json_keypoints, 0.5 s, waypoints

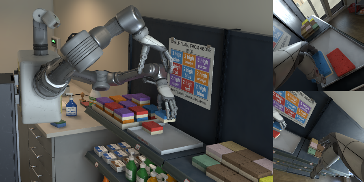R 465 -315 416, 0 0 -100, 100 0 0, 104, tips 9 -10 133, 25 112 135, 7 113 135, -11 113 131. L 683 92 92, -1 4 -100, -19 98 4, 93, tips 10 2 134, 25 -107 136, 6 -107 135, -11 -107 131. Base. Camera -85 -1800 733, 30 92 -25, 95 -30 3
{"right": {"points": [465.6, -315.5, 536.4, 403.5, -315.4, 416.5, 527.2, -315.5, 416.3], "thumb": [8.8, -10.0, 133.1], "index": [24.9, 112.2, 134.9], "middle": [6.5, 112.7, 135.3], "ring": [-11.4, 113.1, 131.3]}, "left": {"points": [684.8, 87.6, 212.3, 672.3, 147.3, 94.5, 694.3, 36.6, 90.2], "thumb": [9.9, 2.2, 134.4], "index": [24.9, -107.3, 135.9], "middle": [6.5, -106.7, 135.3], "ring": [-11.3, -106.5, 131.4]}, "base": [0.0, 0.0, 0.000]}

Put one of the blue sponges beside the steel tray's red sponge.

{"right": {"points": [465.6, -314.2, 536.7, 403.5, -314.2, 416.8, 527.2, -314.2, 416.5]}, "left": {"points": [684.2, 87.7, 205.4, 672.4, 146.3, 87.3, 694.2, 36.8, 83.6], "thumb": [8.0, 2.6, 134.1], "index": [24.9, -105.9, 135.8], "middle": [6.5, -105.0, 135.2], "ring": [-11.3, -106.4, 131.9]}, "base": [0.1, 0.0, 0.000]}
